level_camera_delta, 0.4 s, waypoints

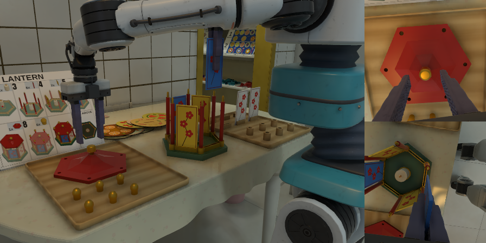R 102 89 926, 1 100 0, 66 0 -75, 3. L -271 288 814, 0 100 0, 70 0 72, 56. Base. Camera 391, 0 28 96, 100 -1 0

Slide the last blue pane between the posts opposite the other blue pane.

R499642500500500500497 L500500500 B500500500
